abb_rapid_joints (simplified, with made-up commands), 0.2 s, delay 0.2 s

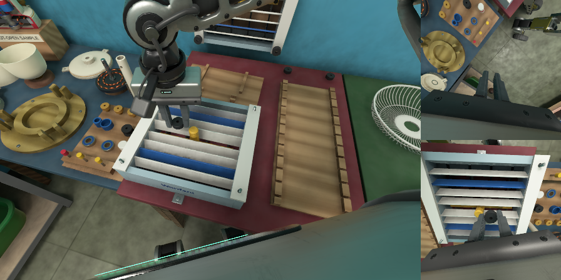R joints 105 15 -107 105 -79 74 -81, 371 -5 122, 0 -1 -100, 22 98 -1, 26. L joints 112 77 -84 115 -73 112 -49, 340 349 277, 0 0 -100, -100 0 0, 13. Torso joints 363. Base. Head -13 57. Camera 108 -16 442, 52 -12 -84, -23 -97 0
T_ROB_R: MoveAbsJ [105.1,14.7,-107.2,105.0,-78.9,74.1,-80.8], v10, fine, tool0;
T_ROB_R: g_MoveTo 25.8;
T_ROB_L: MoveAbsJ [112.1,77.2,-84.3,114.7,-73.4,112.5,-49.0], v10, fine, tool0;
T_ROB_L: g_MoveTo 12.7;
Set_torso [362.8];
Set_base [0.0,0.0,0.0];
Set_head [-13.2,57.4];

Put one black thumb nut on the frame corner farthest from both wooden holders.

T_ROB_R: MoveAbsJ [102.5,-1.4,-102.9,95.3,-78.5,76.0,-90.4], v400, fine, tool0;
T_ROB_R: g_MoveTo 0.0;
Set_base [0.0,-0.1,0.0];
